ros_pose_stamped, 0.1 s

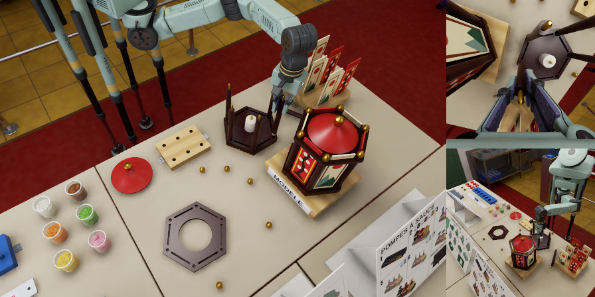R 818 -19 186, 0 0 -100, -100 0 0, 16. Base. Camera 1018 -648 902, -30 46 -84, 82 57 2
pose: {position: {x: 0.8181, y: -0.0194, z: 0.1864}, orientation: {x: -0.707, y: 0.707, z: -0.001, w: 0.001}}
gripper: {position: 0.0160}
base: {forward: 0.0000, left: 0.0000, turn_left: 0.000}

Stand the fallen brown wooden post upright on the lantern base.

pose: {position: {x: 0.8184, y: -0.0193, z: 0.1840}, orientation: {x: -0.707, y: 0.707, z: -0.001, w: 0.001}}
gripper: {position: 0.0000}
